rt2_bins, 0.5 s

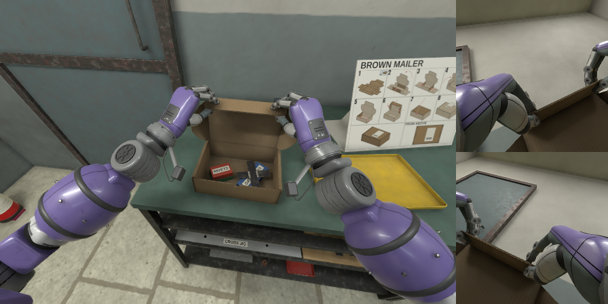R 550 -43 228, 84 44 -32, 29 15 95, 0, tips 17 39 124, 24 52 124, 1 52 125, -13 50 122. L 550 116 229, 83 -45 -32, -29 15 -95, 0, tips 16 -39 123, 20 -51 125, 6 -51 125, -13 -50 123. Base. Head 10 46. Camera 164 14 465, 69 12 -72, 17 -99 0

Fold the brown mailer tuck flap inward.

0 131 128 112 107 73 126 255 127 125 130 128 130 129 128 129 129 128 128 128 132 129 112 149 72 131 255 128 131 130 128 126 129 128 127 128 128 128 128 128 128 128 128 128
